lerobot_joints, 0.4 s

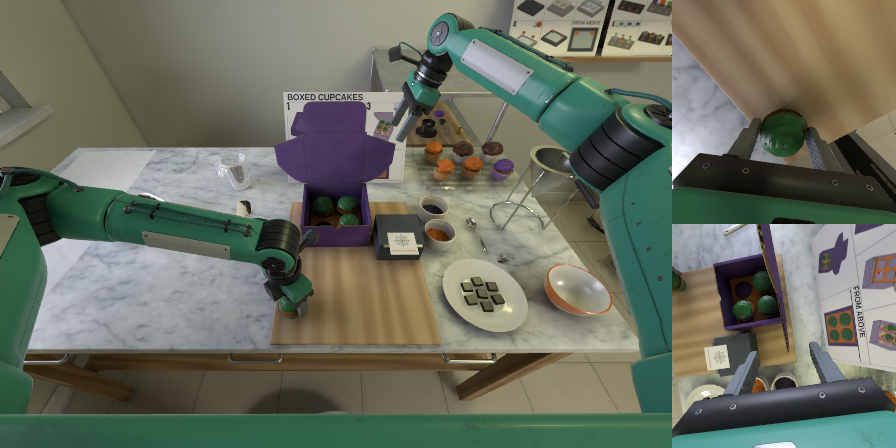R joints 94 24 -84 54 106 -88 -61, 774 -161 285, -1 35 -94, 100 2 0, 68. L joints 84 34 -107 124 74 -76 48, 416 100 54, 0 0 -100, -70 -71 0, 62. Torso joints 743. Base. Head 0 48. Camera 135 -1 632, 67 0 -74, 0 -100 0
{"right_j1.pos": 94.1, "right_j2.pos": 24.4, "right_j3.pos": -84.1, "right_j4.pos": 54.0, "right_j5.pos": 106.2, "right_j6.pos": -88.1, "right_j7.pos": -60.6, "right_grip.pos": 62, "left_j1.pos": 83.6, "left_j2.pos": 34.0, "left_j3.pos": -107.2, "left_j4.pos": 123.8, "left_j5.pos": 73.7, "left_j6.pos": -76.0, "left_j7.pos": 48.2, "left_grip.pos": 57, "t1.pos": 742.5, "forward.pos": 0.0, "left.pos": 0.0, "turn_left.pos": 0.0, "pan.pos": -0.1, "tilt.pos": 47.9}

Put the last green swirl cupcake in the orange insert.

{"right_j1.pos": 93.8, "right_j2.pos": 24.5, "right_j3.pos": -84.2, "right_j4.pos": 54.2, "right_j5.pos": 106.1, "right_j6.pos": -87.8, "right_j7.pos": -60.6, "right_grip.pos": 62, "left_j1.pos": 89.9, "left_j2.pos": 35.0, "left_j3.pos": -103.1, "left_j4.pos": 127.0, "left_j5.pos": 81.4, "left_j6.pos": -79.7, "left_j7.pos": 48.5, "left_grip.pos": 54, "t1.pos": 745.3, "forward.pos": 0.0, "left.pos": 0.0, "turn_left.pos": 0.0, "pan.pos": -0.1, "tilt.pos": 47.9}
